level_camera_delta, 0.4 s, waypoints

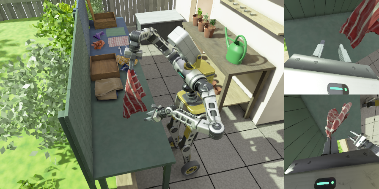R -92 750 1118, -19 98 -11, 98 20 3, 2. L 5 1053 951, -73 62 30, 36 -3 93, 45. Base. Camera 2112, -2 66 75, 100 3 0

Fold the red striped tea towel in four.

R485503491499506501498 L511523523502495510500
